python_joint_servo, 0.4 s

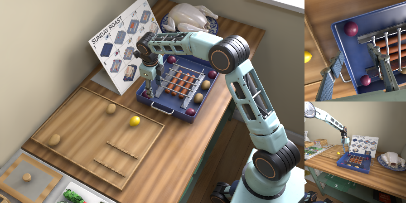R joints 23 40 10 80 -16 61 -9, 576 -205 98, -3 -13 -99, 1 -99 13, 64. Torso joints 352. Base. Camera 130 609 1148, 31 -55 -78, -87 -49 0
arm.servo_j([0.402, 0.704, 0.166, 1.394, -0.278, 1.058, -0.150])
arm.gripper.move(0.064)
torso.move(0.352)
base.move(0.000, 0.000, 0.000)

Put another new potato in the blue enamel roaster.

arm.servo_j([0.234, 0.836, 0.162, 1.150, -0.289, 1.175, -0.022])
arm.gripper.move(0.067)
